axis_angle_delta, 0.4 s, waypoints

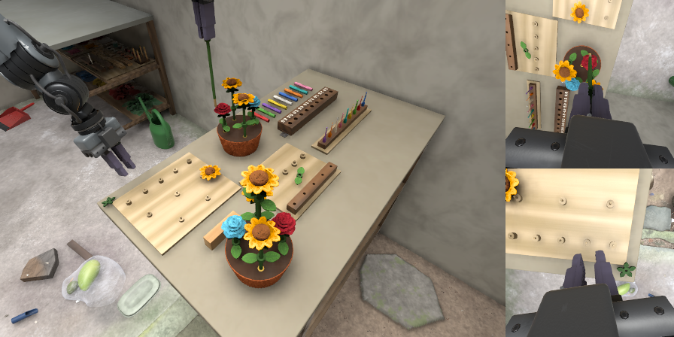R 144 -304 105, 20 25 -95, 70 -71 -4, 17. L 59 -39 371, 0 -1 -100, -87 -50 0, 6. Base. Camera 723 -150 601, -67 22 -71, 32 95 -2

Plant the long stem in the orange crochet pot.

right position: 1.2 -6.6 -3.6; rotation: -0.50 0.02 -0.86 5.4
left position: -1.7 4.9 0.3; rotation: -0.90 -0.40 0.19 1.2; gripper: 0.0
base: 0.0 0.0 0.0
